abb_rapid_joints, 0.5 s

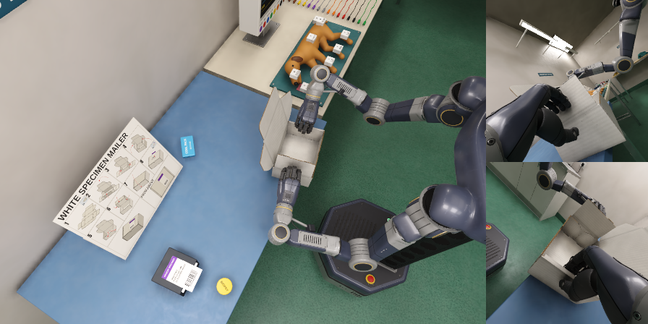R joints 13 50 -22 65 63 -107 -78, 519 -94 863, -1 11 -99, -20 97 11, 3, tips 16 37 123, 22 55 125, 4 55 124, -13 55 121, -28 55 109. L joints 48 26 -31 75 107 -95 -82, 471 161 899, 19 -81 -55, -13 54 -83, 42, tips 15 -17 124, 21 -74 125, 4 -75 125, -12 -76 122, -27 -79 109. Torso joints 517. Base. Camera 407 691 1923, 23 -42 -88, -88 -48 0
T_ROB_R: MoveAbsJ [13.3,49.5,-21.7,65.2,63.4,-107.4,-77.9], vmax, fine, tool0;
T_ROB_R: g_MoveTo 2.9;
T_ROB_R: Set_thumb [15.8,36.9,123.1];
T_ROB_R: Set_index [21.7,54.7,124.8];
T_ROB_R: Set_middle [3.8,54.9,123.8];
T_ROB_R: Set_ring [-12.7,54.6,121.3];
T_ROB_R: Set_little [-27.5,55.2,109.1];
T_ROB_L: MoveAbsJ [48.3,26.2,-30.9,75.0,107.1,-94.5,-82.2], vmax, fine, tool0;
T_ROB_L: g_MoveTo 42.1;
T_ROB_L: Set_thumb [15.3,-17.5,124.4];
T_ROB_L: Set_index [21.2,-73.9,125.2];
T_ROB_L: Set_middle [4.5,-75.2,125.1];
T_ROB_L: Set_ring [-12.4,-76.0,121.8];
T_ROB_L: Set_little [-27.2,-78.7,109.1];
Set_torso [517.3];
Set_base [0.0,0.0,0.0];

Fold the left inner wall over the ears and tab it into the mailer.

T_ROB_R: MoveAbsJ [13.3,48.8,-21.9,64.3,62.9,-106.7,-78.3], vmax, fine, tool0;
T_ROB_R: g_MoveTo 0.0;
T_ROB_R: Set_thumb [21.6,76.6,99.5];
T_ROB_R: Set_index [18.9,32.4,113.2];
T_ROB_R: Set_middle [4.6,44.9,118.9];
T_ROB_R: Set_ring [-11.8,48.5,118.8];
T_ROB_R: Set_little [-26.8,52.2,108.4];
T_ROB_L: MoveAbsJ [43.8,29.0,-32.1,72.4,107.1,-92.8,-82.4], vmax, fine, tool0;
T_ROB_L: g_MoveTo 41.4;
T_ROB_L: Set_thumb [14.5,-19.2,124.0];
T_ROB_L: Set_index [21.4,-77.4,125.9];
T_ROB_L: Set_middle [4.0,-74.3,125.3];
T_ROB_L: Set_ring [-12.4,-75.4,121.8];
T_ROB_L: Set_little [-27.1,-77.3,109.1];
